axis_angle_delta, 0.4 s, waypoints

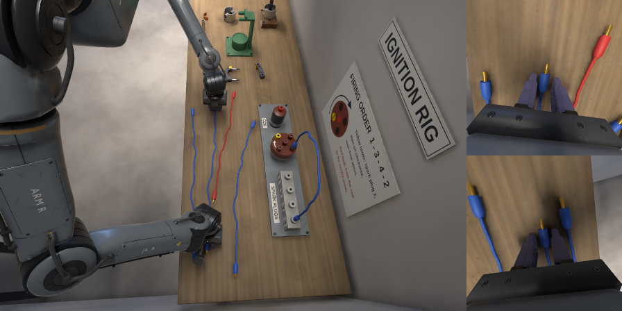R 223 -361 15, 0 -21 -98, -100 -2 1, 28. L 213 206 15, 0 21 -98, 100 2 0, 28. Base. Camera 263 -459 925, 4 43 -90, 100 4 6

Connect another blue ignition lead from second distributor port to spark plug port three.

right position: 0.0 0.0 0.0; gripper: 0.0
left position: 0.0 0.0 0.0; rotation: -0.53 -0.84 0.12 0.1; gripper: 0.0
base: 0.0 0.0 0.0
